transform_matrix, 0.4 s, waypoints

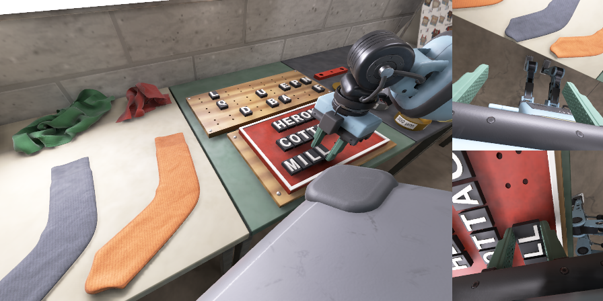R 305 -418 846, 0 0 -100, -98 19 0, 37. L 378 210 1134, 0 0 -100, 0 -100 0, 110. Base. Head -38 48. Camera 216 -48 1172, 53 -41 -74, -61 -79 0
right matrix: -0.186 -0.983 0.001 0.305 -0.983 0.186 0.000 -0.418 0.000 -0.001 -1.000 0.846; gripper: 0.037
left matrix: 1.000 0.000 0.000 0.378 0.000 -1.000 -0.002 0.210 0.000 0.002 -1.000 1.134; gripper: 0.110
base: 0.000 0.000 0.000
head: -0.662 0.838

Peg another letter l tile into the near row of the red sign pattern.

right matrix: -0.187 -0.982 0.001 0.305 -0.982 0.187 0.002 -0.418 -0.002 -0.001 -1.000 0.841; gripper: 0.000
